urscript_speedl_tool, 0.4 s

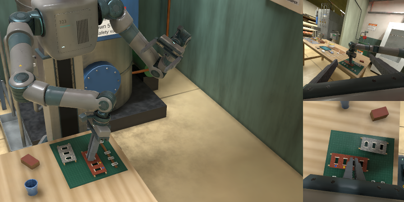R -213 1082 1236, -26 96 -14, -45 1 89, 7. L 43 823 1609, -54 7 -84, -79 -39 47, 128. Camera 1104, 2 54 84, 100 -3 0

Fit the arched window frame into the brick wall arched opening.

speedl(in_tool([0.001, 0.001, -0.042, 0.00, 0.00, 0.00]), a=5) # right
rq_move(238) # right
speedl(in_tool([0.000, 0.000, 0.000, 0.00, 0.00, 0.00]), a=5) # left
rq_move(0) # left
